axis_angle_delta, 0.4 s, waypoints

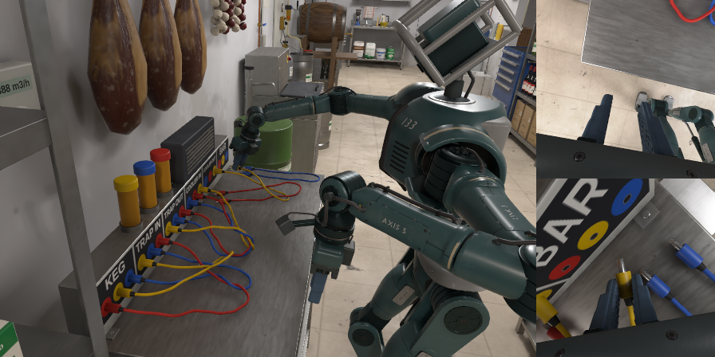R 632 -368 47, 32 -3 -95, -51 -84 -15, 16. L 286 379 142, 14 0 -99, 1 -100 0, 32. Base. Camera 273 1003 647, 16 -90 -42, -98 -19 3

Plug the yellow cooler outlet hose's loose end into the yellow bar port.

right position: -0.5 -0.7 1.6; rotation: -0.31 -0.09 0.95 16.7; gripper: 0.0
left position: 0.0 0.0 0.0
base: 0.0 0.0 0.0
